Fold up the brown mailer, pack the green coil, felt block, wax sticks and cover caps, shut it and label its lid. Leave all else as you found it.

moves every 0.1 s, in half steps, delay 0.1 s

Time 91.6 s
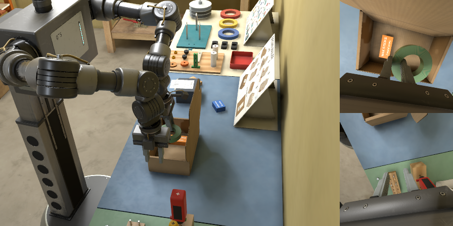C538 R479722469501600501598500480036e427625448 L491753540517599497480500402021e491656594

L500616474
L503608499
L502584505
L502546505
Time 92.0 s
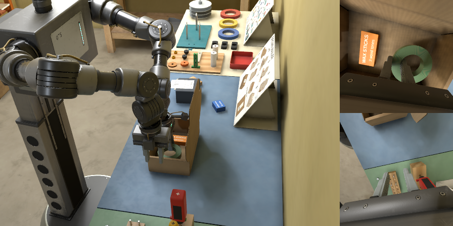C538 R480721469501600500598500480036e427625448 L491773536517599497480500402021e486671589

hold
hold
hold
hold
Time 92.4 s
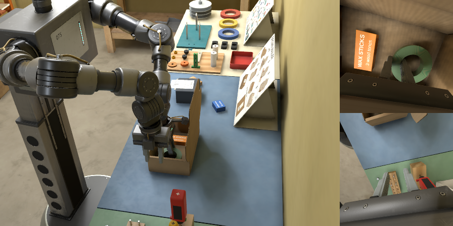C538 R479721469501600501598500480036e427625448 L491775536517598496480500402021e486673589

hold
hold
L499500502
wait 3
L500504500
L500510500500500500515
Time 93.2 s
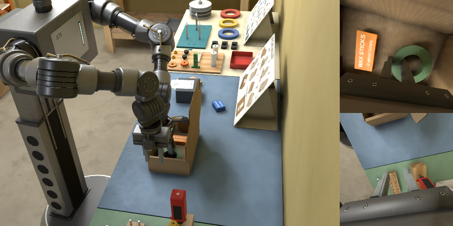C538 R479721469501600501598500480036e427625448 L491775537517598496480500402021e486673590

hold
hold
hold
L500492500
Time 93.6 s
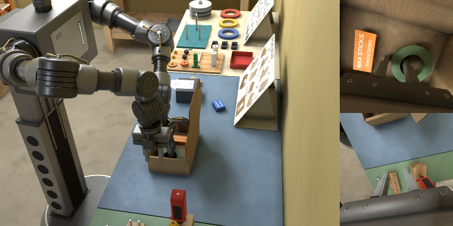C538 R479721469501600501598500480036e427625448 L491776537517598496480500402036e486674589

L500444500
L501392503
L500362515500504500500
L500370537500508500537
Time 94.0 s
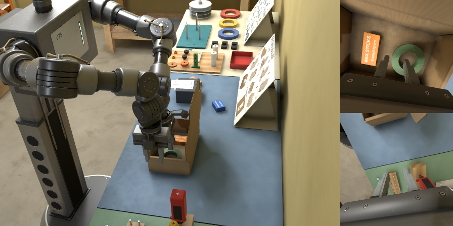C538 R479722469501600501598500480036e427625448 L491760537517598496479499402036e489663592

L504412580500514500500
L509456619502518501500
L511492645502520501500
L511502652502520501500
